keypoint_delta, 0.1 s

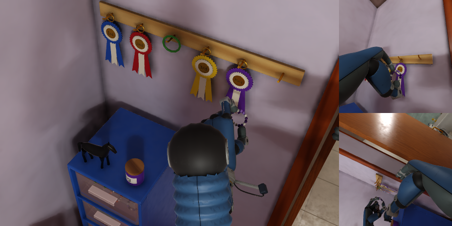R 577 930 752, -97 -14 19, 19 1 98, 154, tips 26 -17 196, 37 167 199, 7 168 200, -22 168 194. L 247 916 860, 44 35 83, 40 75 -53, 28, tips 29 -38 177, 30 -112 180, 11 -72 101, -18 -69 90. Camera 2253, 2 72 69, 100 -3 0

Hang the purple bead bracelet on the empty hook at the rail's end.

R500500500500500500500500499 L542478488502443522508465498t500495499i501505498m500500501r500500500
